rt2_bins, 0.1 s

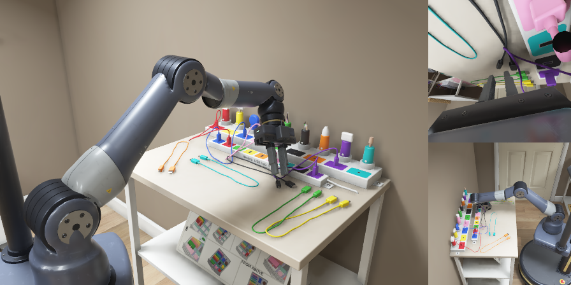R 594 131 46, -12 -62 -78, 96 14 -25, 22. Base. Camera 151 -653 481, 29 88 -37, 95 -31 0

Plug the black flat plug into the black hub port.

0 132 129 130 127 115 124 201 128 128 128
